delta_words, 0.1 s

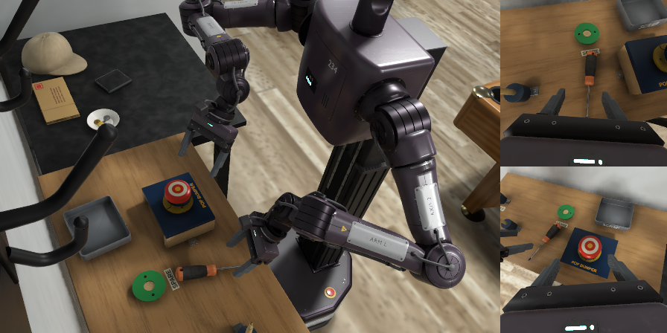R -33 853 727, -34 82 -46, -81 0 59, 92. L 75 953 518, -52 85 -12, -22 0 97, 70. Base. Camera 1047, 9 76 64, 99 -12 0

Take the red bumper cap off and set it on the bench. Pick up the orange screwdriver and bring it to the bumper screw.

R left 11 down 13 near 4 cw 1 close 6 L left 13 down 12 away 3 tipaway 0 close 14 B500500500
